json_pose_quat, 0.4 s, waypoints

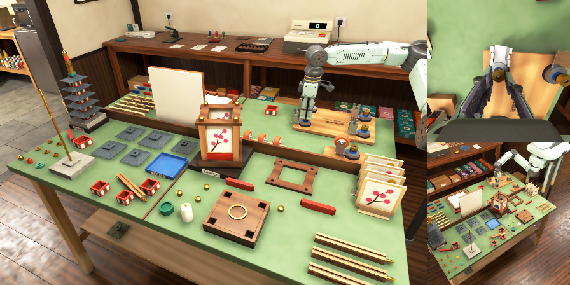R 604 -266 75, 1 0 -100, -7 -100 0, 24. Base. Camera 615 829 642, 30 -77 -56, -94 -33 -5
{"arm": {"position": [0.604, -0.266, 0.075], "rotation": [0.000, 0.999, -0.034, 0.003], "gripper": 0.024}, "base": [0.000, 0.000, 0.000]}

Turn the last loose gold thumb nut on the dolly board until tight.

{"arm": {"position": [0.604, -0.266, 0.074], "rotation": [0.001, 0.983, -0.181, 0.003], "gripper": 0.011}}
